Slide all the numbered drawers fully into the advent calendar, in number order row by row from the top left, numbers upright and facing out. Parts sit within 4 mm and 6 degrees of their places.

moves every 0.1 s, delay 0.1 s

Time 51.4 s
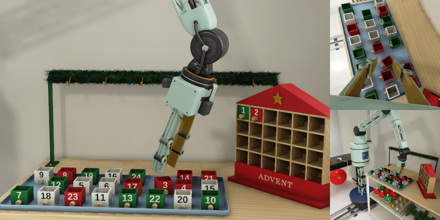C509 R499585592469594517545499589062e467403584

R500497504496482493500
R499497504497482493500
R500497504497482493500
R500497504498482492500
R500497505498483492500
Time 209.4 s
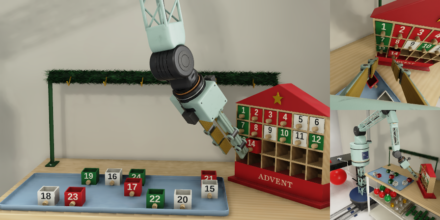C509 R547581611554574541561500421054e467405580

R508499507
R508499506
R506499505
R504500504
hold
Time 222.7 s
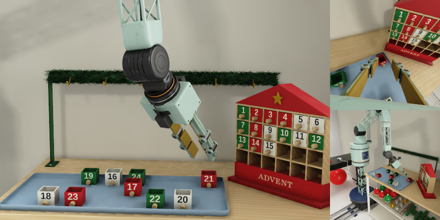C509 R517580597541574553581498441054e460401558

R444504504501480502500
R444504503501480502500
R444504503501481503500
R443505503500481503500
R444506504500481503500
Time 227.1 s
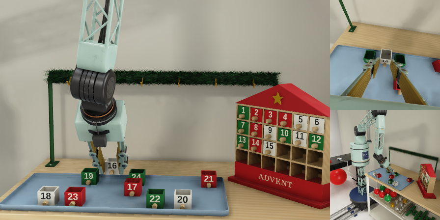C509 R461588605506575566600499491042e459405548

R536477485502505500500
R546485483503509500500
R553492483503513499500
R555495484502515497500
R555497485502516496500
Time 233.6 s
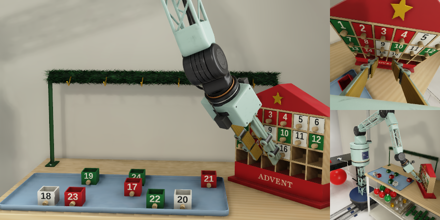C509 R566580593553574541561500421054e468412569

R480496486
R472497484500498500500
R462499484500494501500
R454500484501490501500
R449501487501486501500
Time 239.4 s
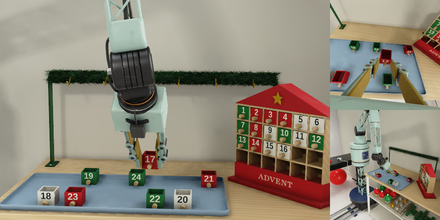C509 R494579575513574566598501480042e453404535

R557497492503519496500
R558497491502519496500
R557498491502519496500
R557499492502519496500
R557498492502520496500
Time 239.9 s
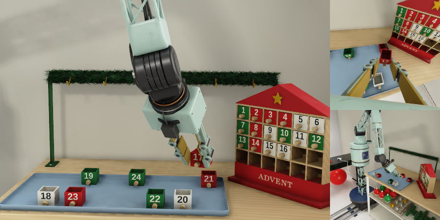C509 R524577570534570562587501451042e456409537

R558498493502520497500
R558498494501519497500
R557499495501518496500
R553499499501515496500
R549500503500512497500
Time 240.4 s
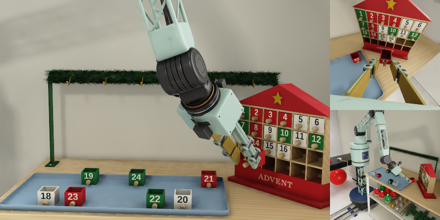C509 R554576567553567552568502427042e462414543

R541501507500508498500
R532502510
R522502510
R513502509
R506501505
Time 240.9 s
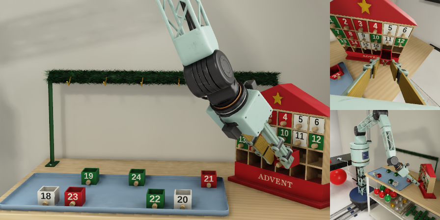C509 R571577570558566547562501422042e466419550

hold
hold
R502500502
R505500505
R507501505
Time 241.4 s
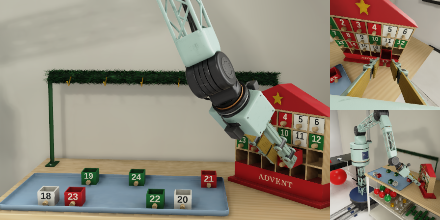C509 R573577571559566547562500421042e467420551

R506500505
R505500504499501500500
R504499504498501501500
R506498505497500503500
R509497507496500505500
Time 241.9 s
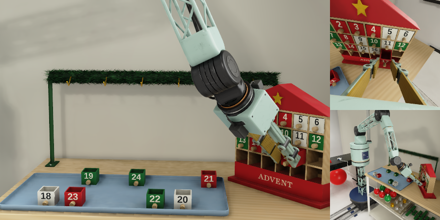C509 R576577574559567545561500421042e467419555

R511496508496500505500
R511497509496501504500
R510499508497501503500
R507499506
R504500502499500500500
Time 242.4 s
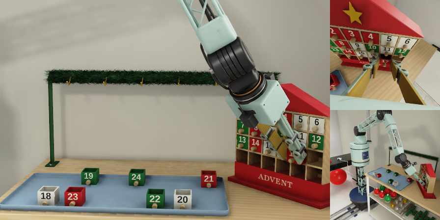C509 R581576578553574541561500421042e469418561

R501500501
hold
hold
R500500500500500501511
R500500500
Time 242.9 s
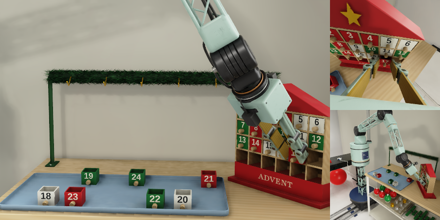C509 R582576578554574541561500421042e469418561

hold
hold
hold
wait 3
R497500498
R493500495
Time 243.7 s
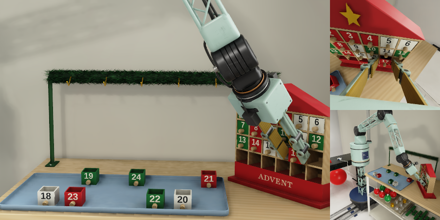C509 R582576578553574541561500421054e469418561

R489501494
R485503495
R482506500
R481508505
R485510509
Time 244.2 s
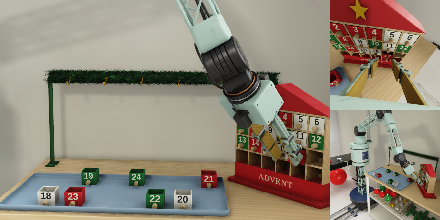C509 R574577577554574541561500421054e467415560

R491510510
R498506509
R504501508500499500500
R507499507
R508500506
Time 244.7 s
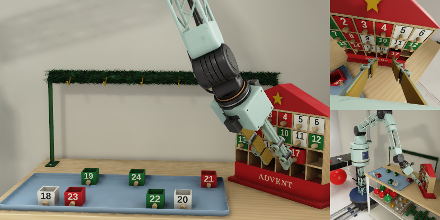C509 R572580582553574541561500421054e469416562

R506500505
R504500503
hold
hold
R500500500
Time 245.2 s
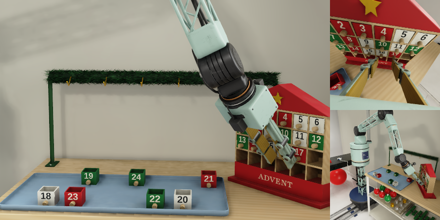C509 R575580583553574541561500421054e469417563

hold
R499500500
R495499496
R489498491
R479497486
R469497483
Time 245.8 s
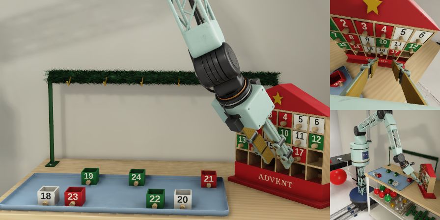C509 R569580580554574541561499421054e467415561

R459497483501498501500
R452498484501496501500
R448501487500493501500
R447502489500491501500
R447502492501489502500
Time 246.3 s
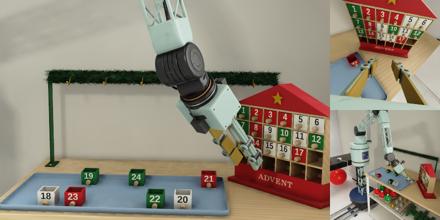C509 R544579572552574544567498425054e460406550

R446503492501488502500
R446502492501488502500
R446502493501488502500
R446502493501487502500
R446503493501487502500
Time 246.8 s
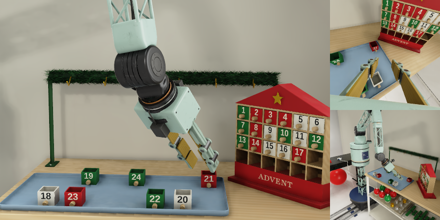C509 R515580568542574553580498440054e453403536

R445503493501487503500
R445503492501488503500
R446502492501488502500
R446502492501487502500
R445503493500487502500
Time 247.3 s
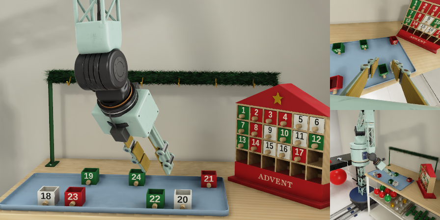C509 R486581565530574560590498457054e445401523

R446503492500487502500
R446502493500488503500
R445503492500488503500
R445503492500487502500
R445503492500487502500
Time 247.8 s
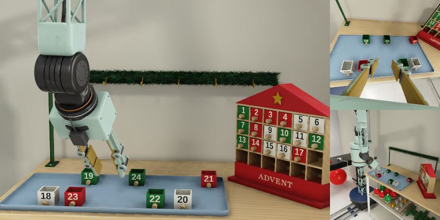C509 R456582561518574565597498476054e436401510

R446503492500488503500
R447504493500490503500
R450506494500492503500
R455508496500494503500
R463510498500495502500
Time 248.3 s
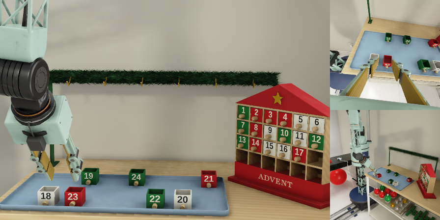C509 R429584558509574567599498489054e426403497

R472512500
R483512502
R492511503
hold
hold
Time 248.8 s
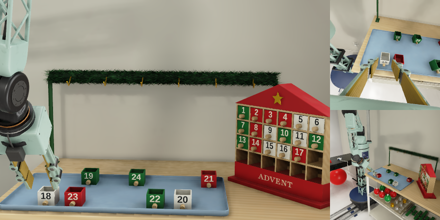C509 R421589559506574567600499491054e425409492

R500500500
hold
R500501500
R500505502
R500512504
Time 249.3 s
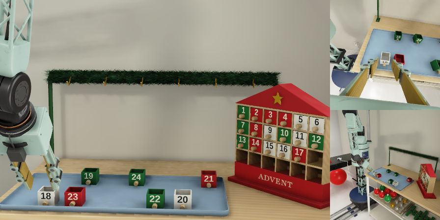C509 R421590559506574567600500492054e426410493

R501518507
R501520508
R501518507
R500514505
R499509503
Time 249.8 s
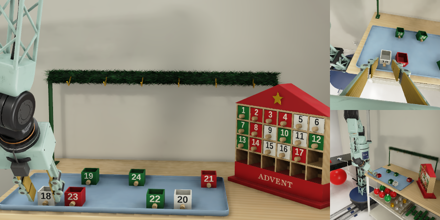C509 R421599563505574567600500492054e431420492

R500505502
R500502501
hold
hold
hold
R500500500500500500460
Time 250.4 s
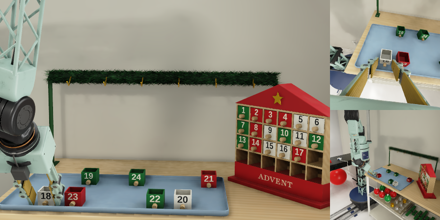C509 R421601563506574567600500492054e431422492

R500500500500500500460
R500500500500500501460
R500500500500500501460
R500500500500500500490
R500500500500500500490
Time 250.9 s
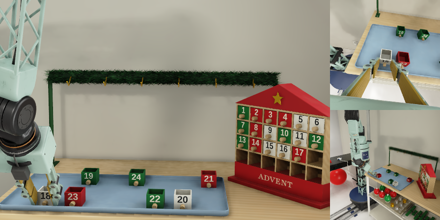C509 R421601563505574567600500492043e432422493

R500500500500500500490
hold
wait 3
R500493499
R500484497
R500473494
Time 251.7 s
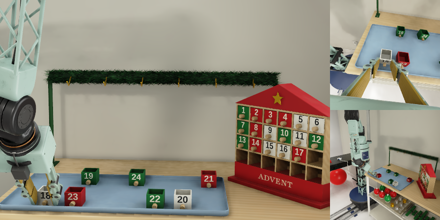C509 R421599563505574567600500492042e430418493

R502466493500500500500
R511465493
R524469494501501500500
R539478495502502500500
R550486496502504500500
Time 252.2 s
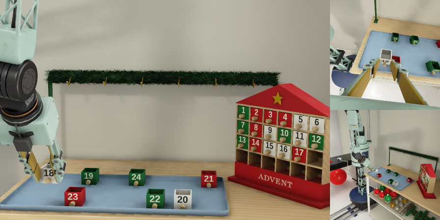C509 R428582559506575566600500490042e427399501

R556492498502507499500
R558496500502509498500
R558499499502511496500
R558500499502512496500
R557499499502513496500
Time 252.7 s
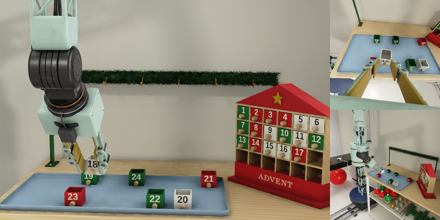C509 R458579558514574566598501478042e436400511

R557498499502513497500
R558499499502513497500
R558499499502513497500
R558499499501513497500
R558499499501512496500
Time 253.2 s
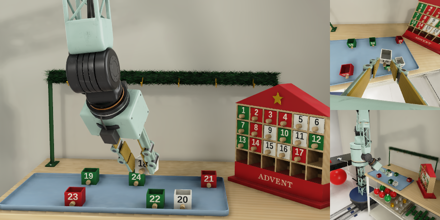C509 R489578557528571564591501459042e443403518

R558499500501512496500
R558499499501513497500
R557498499501513497500
R557499499501513497500
R558499500501512497500
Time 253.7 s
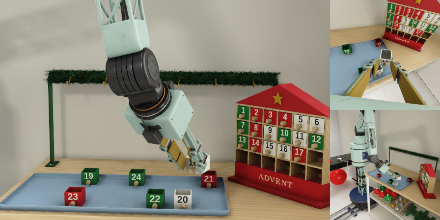C509 R519577556541569559581501442042e450408526

R558499500501512497500
R558498500501513497500
R558499500500513497500
R557500501500511497500
R557500503500510497500
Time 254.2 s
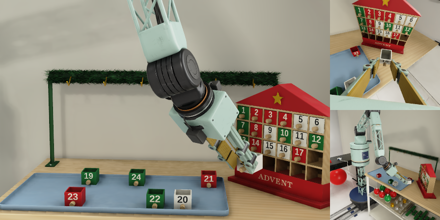C509 R550576555553567552569502428042e458415535

R554500505500508497500
R549501508500506497500
R541501511
R532502512499503498500
R521502511
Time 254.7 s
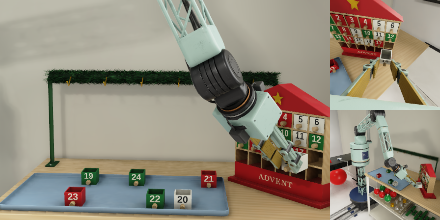C509 R575577558558566548563501422042e465424543

R512501509
R506501505
hold
hold
hold
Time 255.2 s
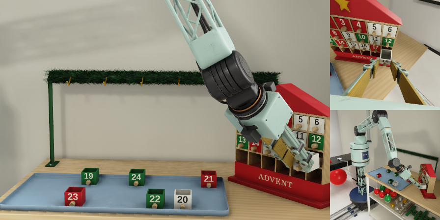C509 R580577561559566546562500421042e466425546

R502500502
R505500504
R506501505
R506501505
R505500504
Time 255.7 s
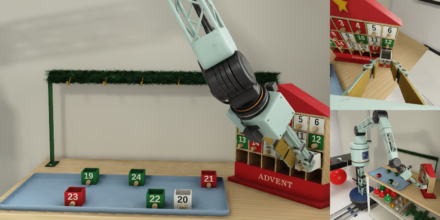C509 R582577562559566546562500421042e467426547

R505499504499500501500
R506498506497500503500
R508497507496500505500
R510496508495501505500
R512497509496501504500
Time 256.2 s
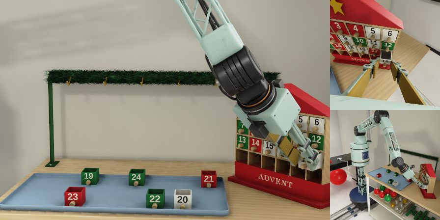C509 R586576565556570544562500422042e468425552

R510498508497501503500
R508499506
hold
hold
hold
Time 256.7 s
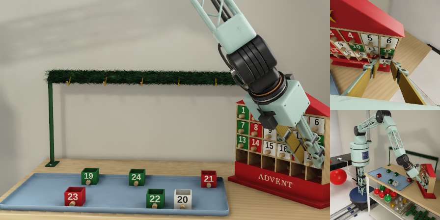C509 R590576568553574541561500421042e470425556

R500500500500499500511
hold
hold
hold
hold
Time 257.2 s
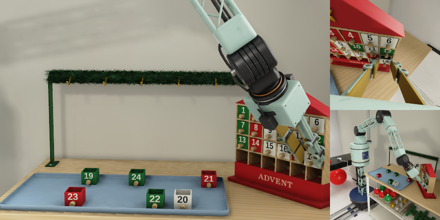C509 R590576568553574542562500421042e470425556

hold
hold
hold
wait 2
R497500498
R494500495
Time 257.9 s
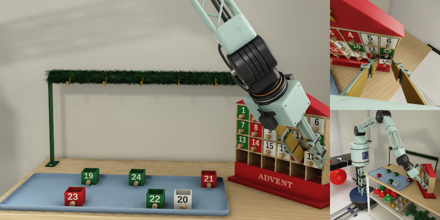C509 R589576568553574542562500421054e470425555

R489500493
R485502494
R482505500
R481508506
R485511510
